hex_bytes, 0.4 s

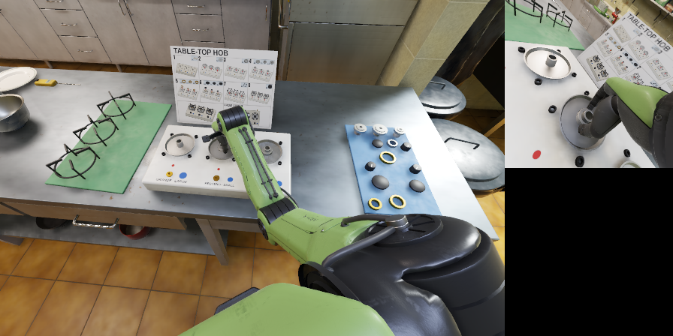R -108 590 523, 1 100 -1, -42 1 91, 20, tips 16 21 125, 15 69 125, 7 43 64, -10 42 56. Base. Head -26 54. Camera 672, 0 81 58, 100 0 0

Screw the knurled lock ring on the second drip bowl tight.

800800800800800800B9B78E6E983384390B83E8007FF83A8007F3838800800800800800
